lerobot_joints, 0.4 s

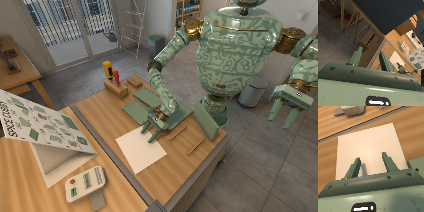R joints 53 36 -67 86 34 -89 -67, 611 -301 42, 63 -39 -68, -53 -85 0, 62. L joints 85 60 -76 129 66 -78 -73, 536 199 293, 77 -21 -61, 1 -94 34, 50. Torso joints 338. Base. Camera 1026 -56 704, -67 -28 -68, -38 92 -1
{"right_j1.pos": 52.7, "right_j2.pos": 35.9, "right_j3.pos": -66.9, "right_j4.pos": 85.8, "right_j5.pos": 34.2, "right_j6.pos": -89.3, "right_j7.pos": -66.9, "right_grip.pos": 57, "left_j1.pos": 84.9, "left_j2.pos": 59.7, "left_j3.pos": -75.7, "left_j4.pos": 128.7, "left_j5.pos": 65.8, "left_j6.pos": -78.1, "left_j7.pos": -72.7, "left_grip.pos": 45, "t1.pos": 338.1, "forward.pos": 0.0, "left.pos": 0.0, "turn_left.pos": 0.0}

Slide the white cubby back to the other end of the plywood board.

{"right_j1.pos": 47.2, "right_j2.pos": 43.2, "right_j3.pos": -69.6, "right_j4.pos": 101.5, "right_j5.pos": 31.1, "right_j6.pos": -87.9, "right_j7.pos": -67.4, "right_grip.pos": 57, "left_j1.pos": 84.9, "left_j2.pos": 59.6, "left_j3.pos": -75.8, "left_j4.pos": 128.6, "left_j5.pos": 65.8, "left_j6.pos": -78.1, "left_j7.pos": -72.7, "left_grip.pos": 45, "t1.pos": 338.1, "forward.pos": 0.0, "left.pos": 0.2, "turn_left.pos": 0.0}
